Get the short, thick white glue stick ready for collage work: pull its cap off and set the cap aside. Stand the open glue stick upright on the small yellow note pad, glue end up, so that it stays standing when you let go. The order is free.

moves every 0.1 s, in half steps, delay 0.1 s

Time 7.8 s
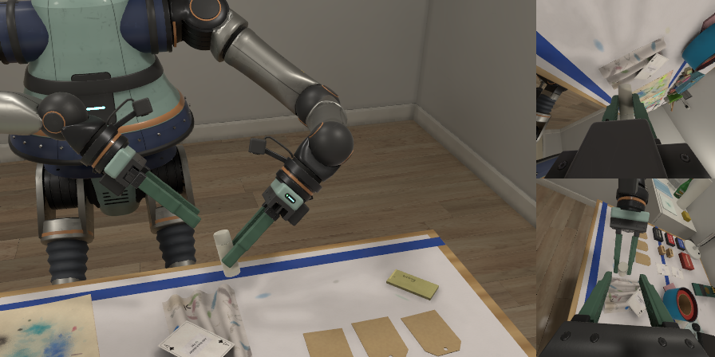C530 R475618425576564487515464408050e358575441 L483633420432566469509465407024e526609510

R503500499
R507504500
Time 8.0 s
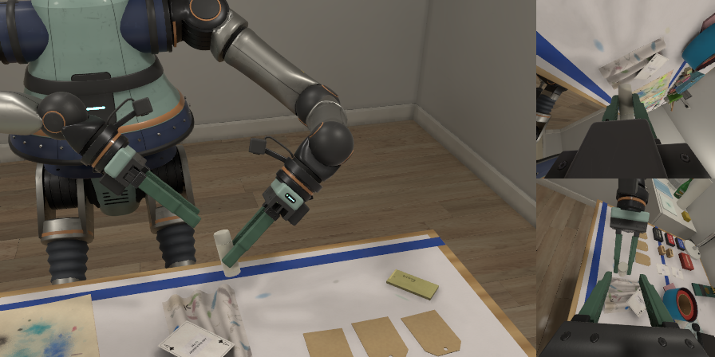C530 R475618425576564487515464408050e358575441 L483633420432566469509465407024e526609510

R513512501498500499500
R522520502
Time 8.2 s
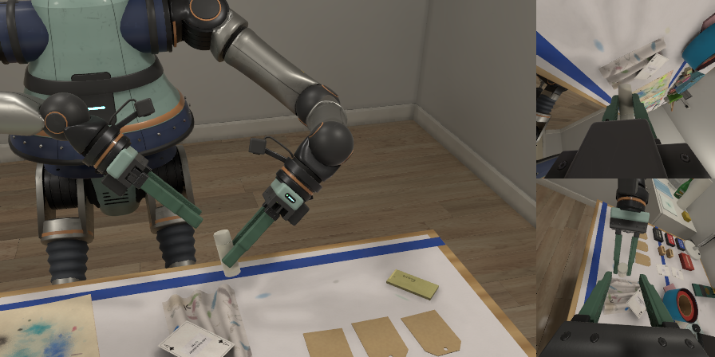C530 R477619425576564487515464408050e360576441 L483633420432566469509465407024e526609510

R532526501498502499500
R533528500
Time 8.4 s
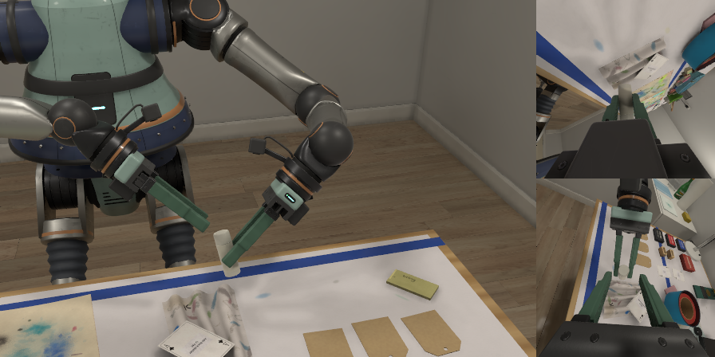C530 R480622425576563487514463408050e363577441 L483633420432566469509465407024e526609510

R530526498
R521518497
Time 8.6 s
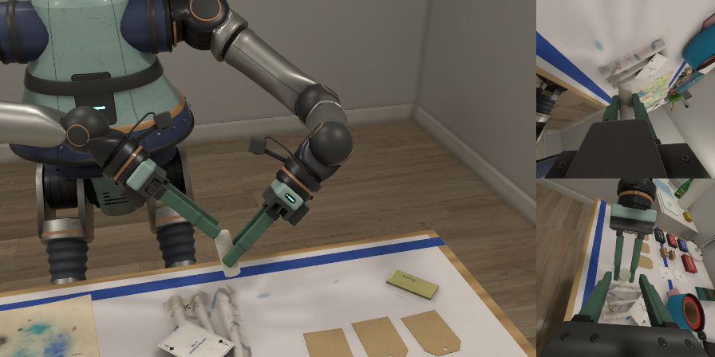C530 R483625425576563486514463408050e367579442 L483633420432566469509465407024e526609510

R513510499
R506504499
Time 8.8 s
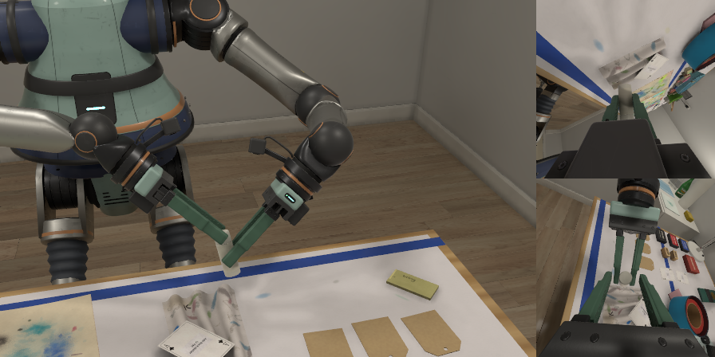C530 R485626425576563486514463408050e368580442 L483633420432566469509465407024e526609510

hold
hold
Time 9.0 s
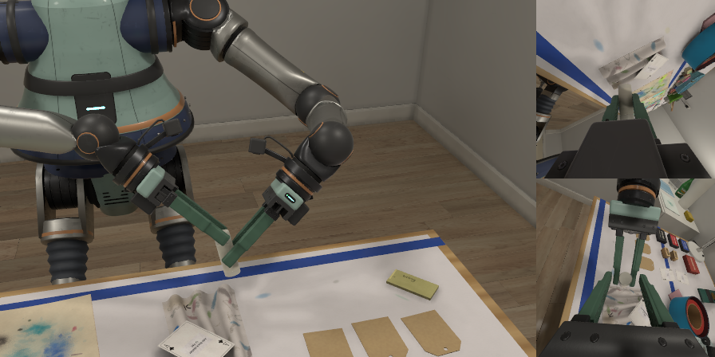C530 R485626425576563486514463408050e369580442 L483633420432566469509465407024e526609510

hold
R500500500500500500460
R498500499500500500460
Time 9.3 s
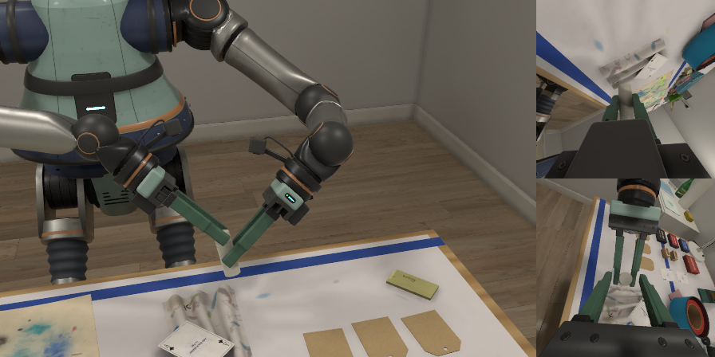C530 R485626425576563486514463408049e368580442 L483633420432566469509465407024e526609510

R500500500500500500460
R500500500500500500461
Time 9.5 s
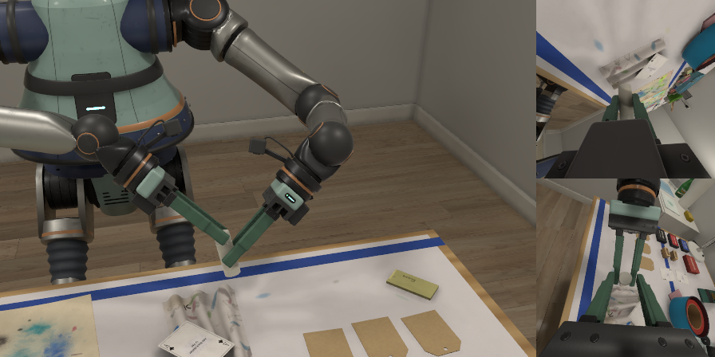C530 R485626425576563486514463408030e368580442 L483633420432566469509465407024e526609510

hold
hold
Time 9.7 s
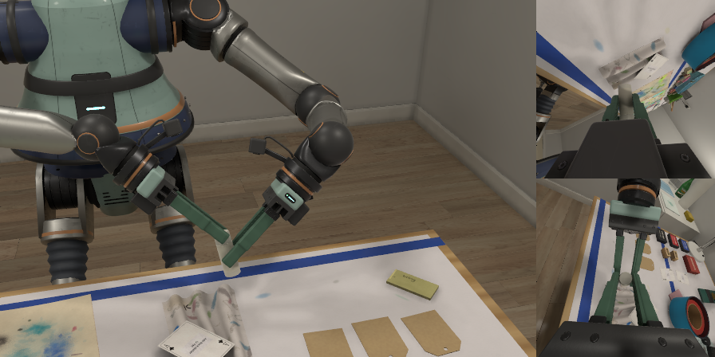C530 R485626425576563486514463408024e368580442 L483633420432566469509465407024e526609510

R499496502
R498492503
R497484505
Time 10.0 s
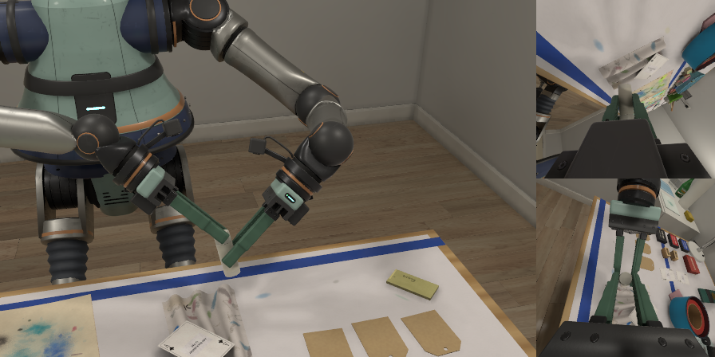C530 R485626425576563486514463408024e368580442 L482633420431566469509465407024e526609510

R495474508
R493470512
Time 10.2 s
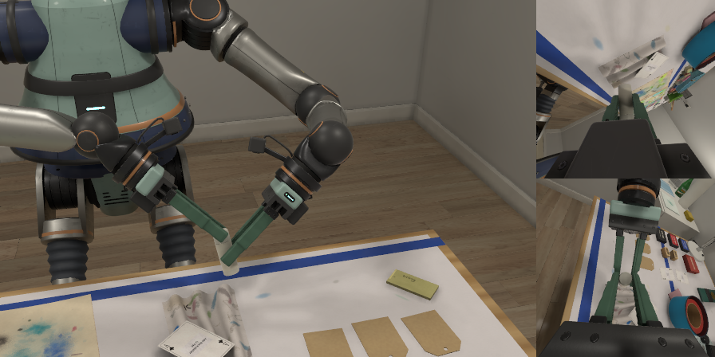C530 R485624426576563486514463408024e367578442 L483633420432566469509465407024e526609510

R493472512
R495480508
